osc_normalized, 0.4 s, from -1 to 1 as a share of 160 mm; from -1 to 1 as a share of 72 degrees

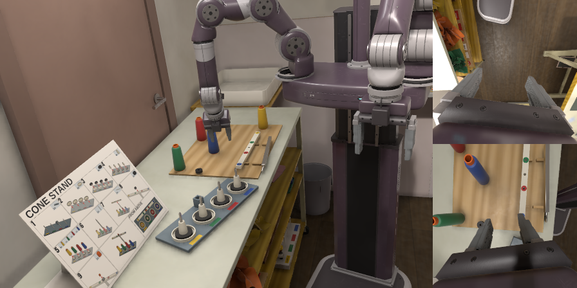R 140 -470 155, -37 -17 -91, -44 90 1, 55. L 458 180 347, 0 0 -100, 0 100 0, 94. Base. Camera 1331 353 795, -74 -53 -42, -52 84 -13

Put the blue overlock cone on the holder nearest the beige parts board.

[-0.417, -0.445, -0.019, -0.014, 0.033, -0.002, -0.17, 0.000, 0.000, 0.000, 0.000, 0.000, 0.000, -1.00, 0.000, 0.000, 0.000]
